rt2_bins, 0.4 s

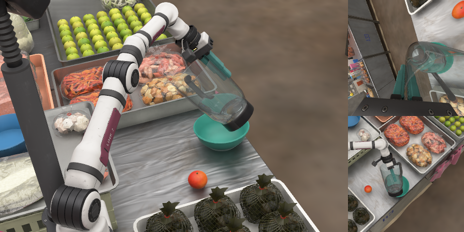R 476 392 262, 59 -16 -79, -70 39 -60, 5. Camera 35 -783 1000, 19 80 -57, 95 -29 -10

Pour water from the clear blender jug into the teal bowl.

0 180 121 105 108 92 148 255
